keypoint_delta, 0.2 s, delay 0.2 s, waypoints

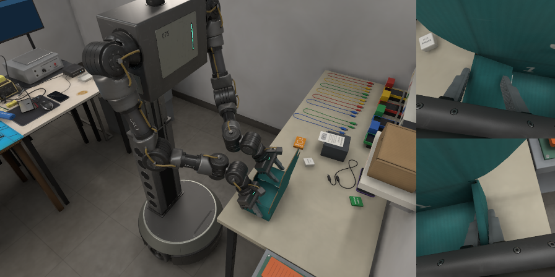R 188 970 610, 47 83 -30, -52 -1 -85, 10. L 282 915 766, 62 77 -12, -49 27 -83, 55. Base. Camera 997, -2 68 74, 100 2 0

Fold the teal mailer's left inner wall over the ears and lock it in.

R500510502502499499508500506 L511509502492503488504501504 B500500500
